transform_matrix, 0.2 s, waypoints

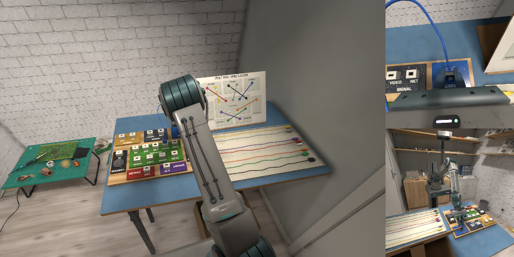R 747 -21 876, 57 -5 -82, -8 -100 0, 20. Base. Head -16 43. Camera 3 127 1549, 71 -20 -68, -28 -96 0
matrix: 0.818 -0.084 0.569 0.747 -0.070 -0.996 -0.046 -0.021 0.571 -0.002 -0.821 0.876; gripper: 0.020
base: 0.000 0.000 0.000
head: -0.281 0.747

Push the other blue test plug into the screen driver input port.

matrix: 0.817 -0.084 0.570 0.747 -0.070 -0.996 -0.046 -0.020 0.572 -0.002 -0.820 0.871; gripper: 0.000
